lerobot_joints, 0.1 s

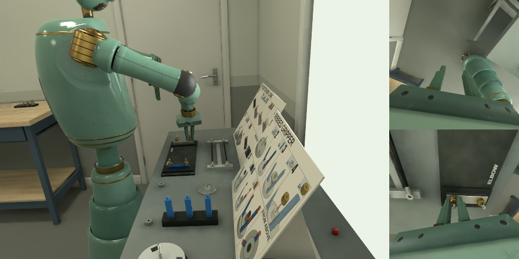R joints 67 12 -103 85 -134 72 -29, 385 21 43, 1 17 -98, -100 1 -1, 15. L joints 54 90 -75 123 101 -84 59, 301 422 172, 0 0 -100, 0 -100 0, 40. Torso joints 462. Base. Camera 126 -1168 508, 22 92 -33, 96 -26 -8
{"right_j1.pos": 67.0, "right_j2.pos": 11.6, "right_j3.pos": -103.2, "right_j4.pos": 85.3, "right_j5.pos": -133.5, "right_j6.pos": 71.7, "right_j7.pos": -28.8, "right_grip.pos": 14, "left_j1.pos": 54.2, "left_j2.pos": 89.9, "left_j3.pos": -74.8, "left_j4.pos": 122.8, "left_j5.pos": 101.0, "left_j6.pos": -84.0, "left_j7.pos": 59.3, "left_grip.pos": 37, "t1.pos": 462.4, "forward.pos": 0.0, "left.pos": 0.0, "turn_left.pos": 0.0}

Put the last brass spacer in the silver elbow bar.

{"right_j1.pos": 67.0, "right_j2.pos": 11.6, "right_j3.pos": -103.3, "right_j4.pos": 85.2, "right_j5.pos": -133.5, "right_j6.pos": 71.7, "right_j7.pos": -28.8, "right_grip.pos": 0, "left_j1.pos": 54.3, "left_j2.pos": 89.9, "left_j3.pos": -74.8, "left_j4.pos": 122.9, "left_j5.pos": 101.1, "left_j6.pos": -84.0, "left_j7.pos": 59.3, "left_grip.pos": 37, "t1.pos": 462.2, "forward.pos": 0.0, "left.pos": 0.0, "turn_left.pos": 0.0}
